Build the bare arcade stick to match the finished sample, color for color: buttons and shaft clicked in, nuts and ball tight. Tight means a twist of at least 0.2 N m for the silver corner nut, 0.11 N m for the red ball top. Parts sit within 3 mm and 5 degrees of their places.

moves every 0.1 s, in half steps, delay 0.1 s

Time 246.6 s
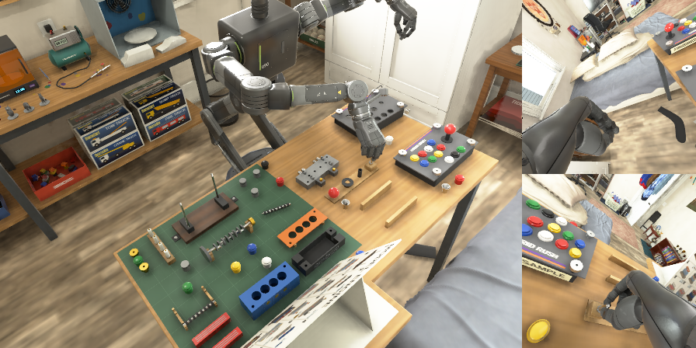C545 R570717479499600500542500409000t515538624i516556626m506544569r490540561l479540555e480662497 L625685617500600500416500554000t513454621i525452625m506446626r490458561l478460555e587674698

R497478501
R499478502501496498500m500500497r500501497l500501498
R501472513501488498500 Li499500500
R505466528500478500500m500500497l500501498
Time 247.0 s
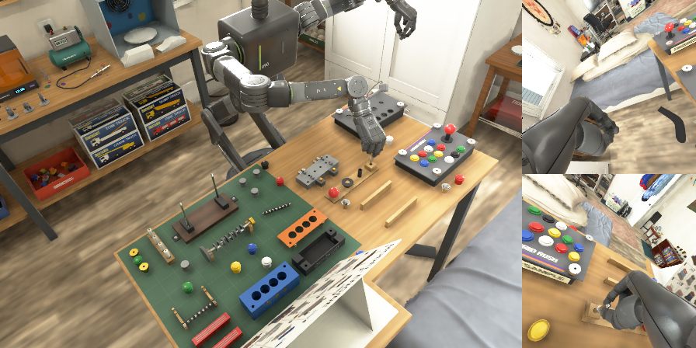C545 R570714479500600501543501410000t515538624i517556626m506544566r490541558l479541553e479660497 L625685617500600500416500554000t513455621i525452625m506446626r490458561l478460555e587674698

R514464551500472500500 Li499501500
R520468571500470500500t503515495m500501498r500501499l500501499e510480507
R525476584500470500500e517482511
R526480587500470500500e520486513
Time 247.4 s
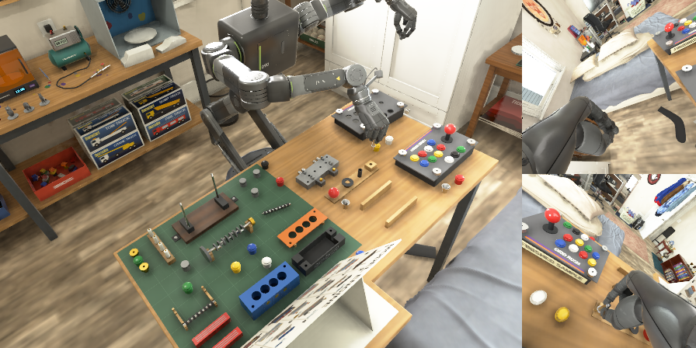C545 R574707491500600500560501420000t515538624i517556626m506544563r490542556l478542551e479657497 L625685617500600500416500554000t512455621i524452625m506446626r490458561l478460555e587674698

R527484588501472498500r499501499
R525488589501472498500
R526492590500470500500
R525494589500470500500
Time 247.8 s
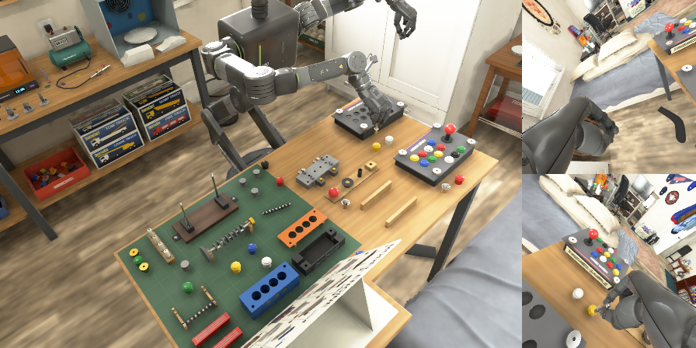C545 R579705509500600500575500434000t515538625i517556626m506545563r490542556l478542551e484655500 L625685617500600500416500554000t512455621i524452625m506446626r490458561l478460555e587674698

R526494587500472500500e535496523
R525496589501472498500e534492525
R526496590501472498500e539500528
R526498587500470500500e536502529
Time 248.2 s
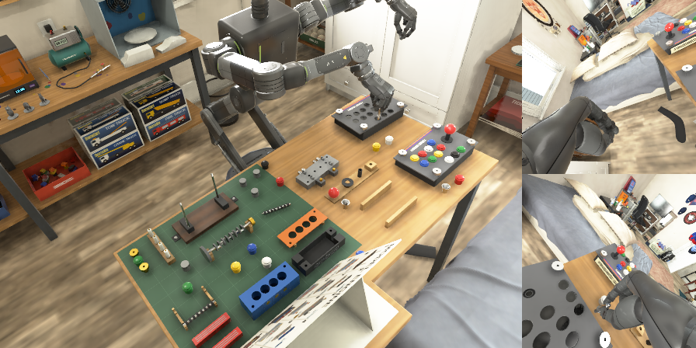C545 R585704527500600500587500450000t515538625i517556626m506545563r490543556l478542551e490655504 L625685617500600500416500554000t512455621i524452625m506446626r490458561l478460555e587674698

R526500587500470500500
R526502587500472500500
R524504586503472499500 L497498501
R522506578501472498500
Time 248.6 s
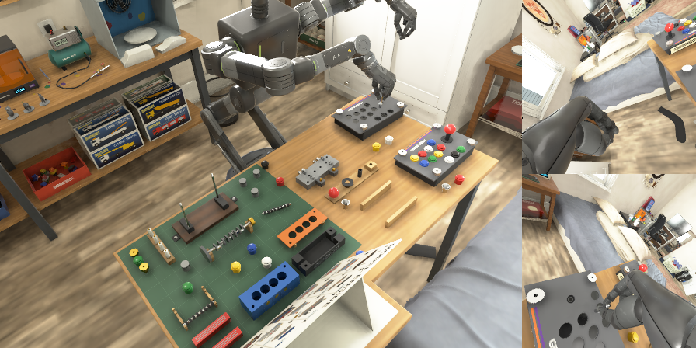C545 R591705545499600500595501469000t515538625i517556626m506545563r490543556l478542551e498655510 L625685617500600500416500554000t512455621i524452625m506446626r490458561l478460555e587674698

R516504562501470498500
R510504543501472498500
R504502522500480500500
R502500508
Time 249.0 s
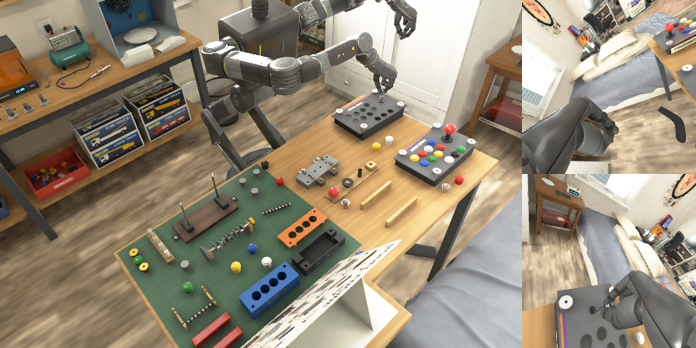C545 R595706556499600501599501489000t515538625i517556626m506545563r490543556l478542551e503658515 L625685617500600500416500554000t512455621i524452625m506446626r490458561l478460555e587674698

hold
R497498501501500498500
hold
hold
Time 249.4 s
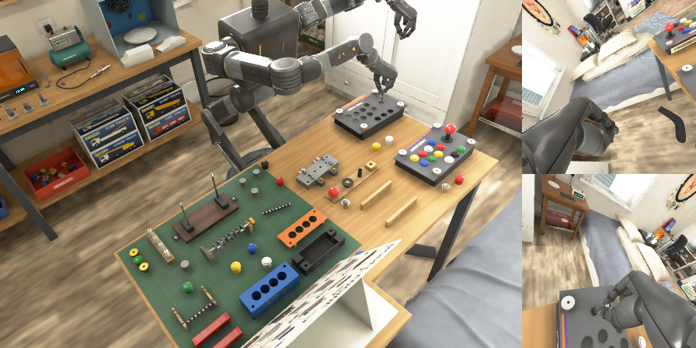C545 R595707557500600500600500491000t515538625i517556626m506545563r490543556l478542551e504659516 L625685617500600500416500554000t512455621i524452625m506446626r490458561l478460555e587674698

R497496501
hold
hold
R496496499t504516494r500501500
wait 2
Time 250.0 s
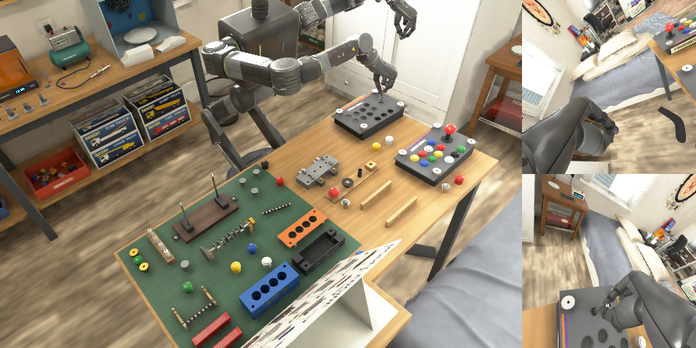C545 R595707557500600501600500491000t516538624i517556626m506545563r490543556l478542551e503659515 L625685617500600500416500554000t512455621i524452625m506446626r490458561l478460555e587674698

R497496501
Rt502515495
R497500501498500499500
R497508501496500495500
